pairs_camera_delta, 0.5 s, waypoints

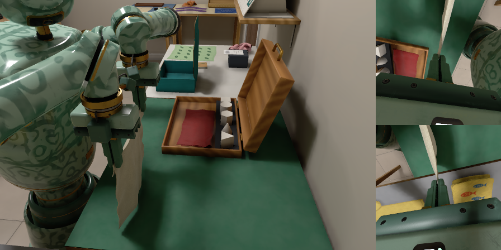R -147 72 523, 0 84 54, 99 5 -9, 2. L -129 -51 708, 1 83 56, -99 -5 9, 2. Base. Camera 1360, -1 -83 -56

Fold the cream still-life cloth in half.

R: position x=+56 y=+54 z=+30 rotation rx=+0.1 ry=+0.1 rz=-0.3 grip=-2 | L: position x=+57 y=+54 z=+29 rotation rx=+0.0 ry=+0.2 rz=-0.1 grip=-2 | base forward=+0 left=+0 turn_left=+0.0
